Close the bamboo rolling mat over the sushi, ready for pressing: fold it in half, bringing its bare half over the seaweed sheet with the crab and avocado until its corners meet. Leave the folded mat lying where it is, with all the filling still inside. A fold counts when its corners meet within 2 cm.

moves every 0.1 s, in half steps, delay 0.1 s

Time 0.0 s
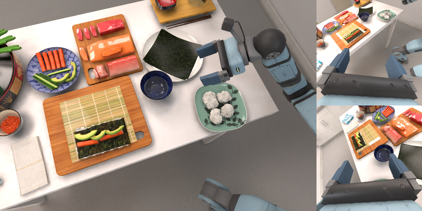C570 R540634329415552492500517599094e650681333 L470630188531544584585527455094e494686096

hold
R500496500 L500496500
R500484500e500484500 L500484500e500484500
R500470500e501468498 L500470500e501468498
R500456500e500458500 L501456498e500458500
R501448498e496452505 L501448498e496452502
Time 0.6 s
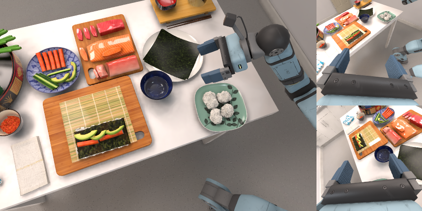C570 R540629329415552492500517599094e650677333 L470625188531544584585527455094e494682096

R500450500e496452505 L500450500e496454502
R500458500e499458502 L499458502e500458500
R500460500e500460500 L500460500e500460500
R500462500e501460498 L500462500e500462500
R500462500e501462498 L500462500e501462498
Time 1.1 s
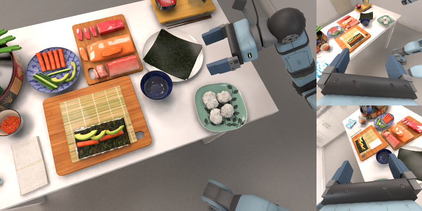C570 R540616329415552492500517599094e649665334 L470613188531544584585527455094e493670097

R500460500e500460500 L500460500e500460500
R500460500e500460500 L500460500e500460500
R500470500e504466495 L500470500e504466498
R500484500e505480494 L500484500e508478496
hold
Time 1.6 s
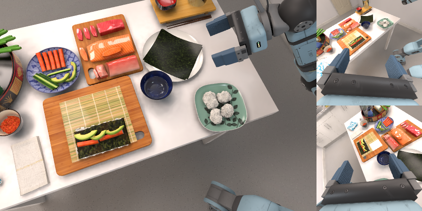C570 R540606329415553492500517599094e649654333 L470603188531544584585527455094e494659096

hold
hold
hold
R497498500500500500497
R474502499501498498500
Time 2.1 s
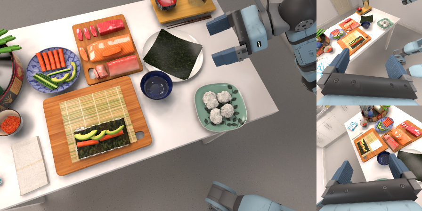C570 R540606329415552492500517599094e650654333 L470603188531544584585527455094e494658096

R445506501501496496495
R418514499502492494500
R403522500502492494496e415498502
R399530499502492494500e411504494
R402538499504492495496e417504490
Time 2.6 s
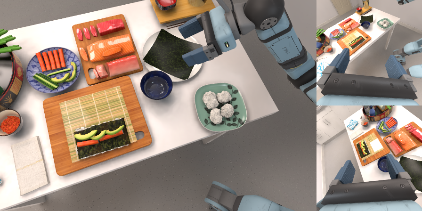C570 R521610329418556488496515599082e635651334 L470603188531544584585527455094e494658096

R405546499504492495500e423506486
R408552498504490493495e427508481
R412558499504490493500
R415564499502492494496
R416568500504492495500
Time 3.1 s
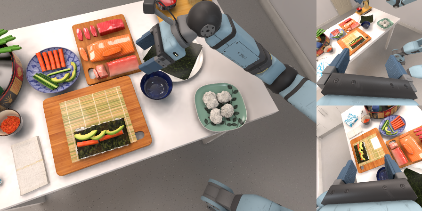C570 R495624328424562482487513598069e614653330 L470603188531544584585527455094e494658096

R419570500505492494495
R422574500504492493500
R423576498502492494496
R426580498502492494500
R430580499504492493495e443502465
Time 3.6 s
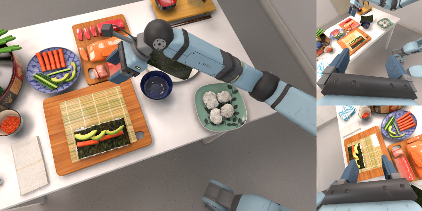C570 R473644328429567478480511597060e598653324 L470603188531544584585527455094e494658096

R433584499504492493500
R435586500504492495496
R438590500504492495500
R442592498504492493496
R446594499504492493500
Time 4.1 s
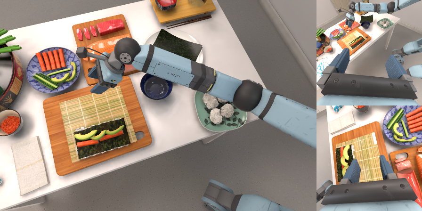C570 R455667327435572474473509596047e582652314 L470603188531544584585527455094e494658096

R452592501502492494500
R466576500502494494500
R480552499503496497500
R492528501
R497510500500500500497
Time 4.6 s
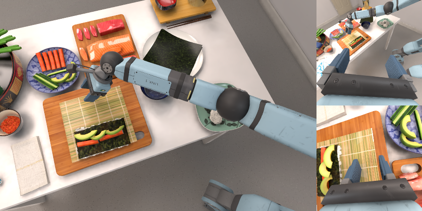C570 R446686327440575472467509594047e567645304 L470603188531544584585527455094e494658096

hold
hold
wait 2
R500502500
R497506500
R494510498501498498500
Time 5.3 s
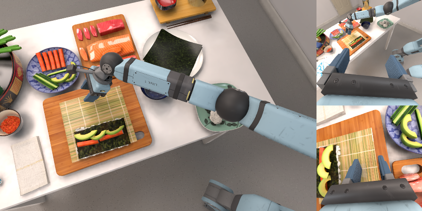C570 R445687327440575472467509594044e566644304 L470603188531544584585527455094e494658096

R494510498
R493508499
R494508501
R494510501
R494512501
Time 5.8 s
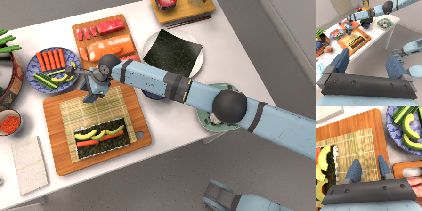C570 R444689327441576472467508594044e563642301 L470603188531544584585527455094e494658096

R496510499
R500510500
R502512501
R500512500
R500510500
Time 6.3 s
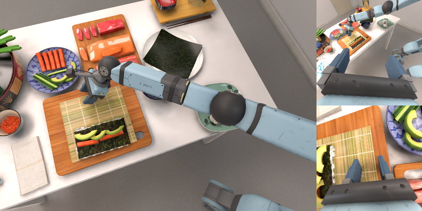C570 R443693327441576472466508594044e560640299 L470603188531544584585527455094e494658096

R501512498
R501518498500500500500
R500502500
hold
hold
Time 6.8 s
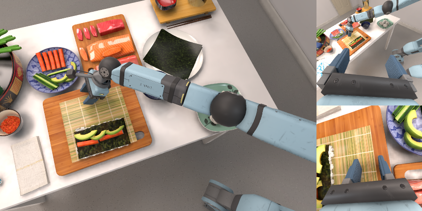C570 R443693327440576473467507594044e560640299 L471603188531544584585528455094e494658096

hold
hold
hold
R502504494
R506504487
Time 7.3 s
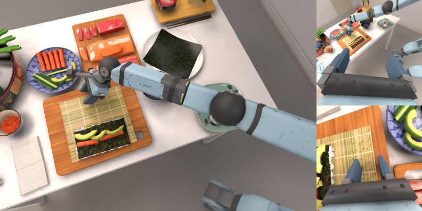C570 R443693327441576473467508594044e560640299 L470603188531544584585527455094e494658096

R506504484
R504502485
R503496487
R503490487
R503484487
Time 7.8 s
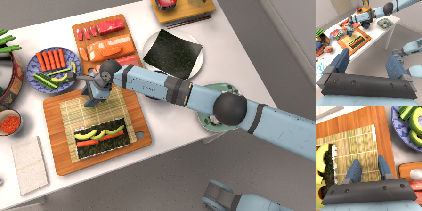C570 R444693324441576473467508594044e565645301 L470603188531544584585527455094e494658096

R505484488500500500490
R503488490
R504496493500500500469
R500500500
R498504506500500500477
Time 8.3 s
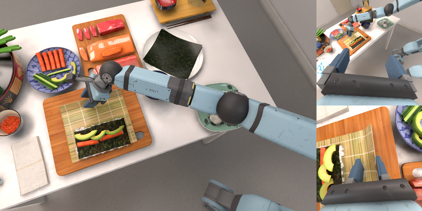C570 R445690321441576473467508594023e568648303 L470603188531544584585527455094e494658096

R495502509
R497502510
R496500507
hold
R500500500
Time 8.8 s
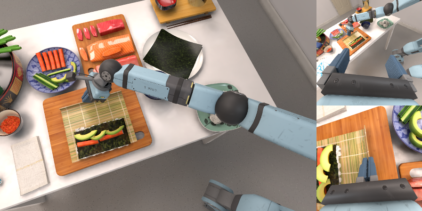C570 R445690323441576473467508594002e566646302 L470603188531544584585527455094e494658096

hold
hold
hold
R506482484503500503500
R511464465510500506500
R519454446518498507500
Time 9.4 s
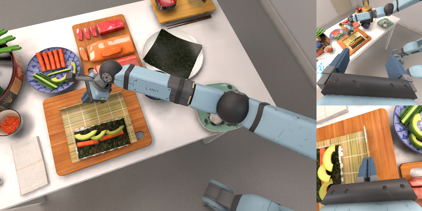C570 R445688321440576475467505594002e568648303 L470603188531544584585527455094e494658096

R525452430522498508500
R528458419525500508500e548538511
R529468415525500508500
R529478412524500509500
R529486412524500509500
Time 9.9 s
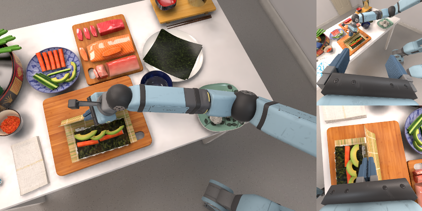C570 R453677300434575491467482593002e581658308 L470603188531544584585527455094e494658096

R530498411526498509500
R529510412526498509500
R528528417524500509500
R525542427520500507500
R516550456513500503500
